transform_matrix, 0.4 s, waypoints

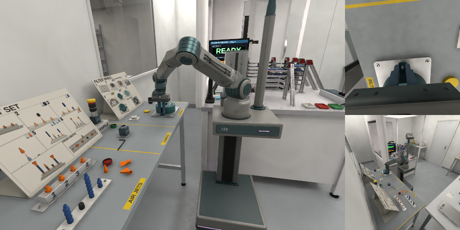R 27 -462 37, 0 0 -100, -3 -100 0, 15. Base. Camera 1064 -142 420, -91 -22 -35, -22 98 -5
matrix: 1.000 -0.028 0.004 0.027 -0.028 -1.000 0.001 -0.462 0.004 -0.001 -1.000 0.037; gripper: 0.015
base: 0.000 0.000 0.000

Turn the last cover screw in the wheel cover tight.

matrix: 1.000 -0.026 0.005 0.035 -0.026 -1.000 -0.009 -0.461 0.006 0.009 -1.000 0.033; gripper: 0.013
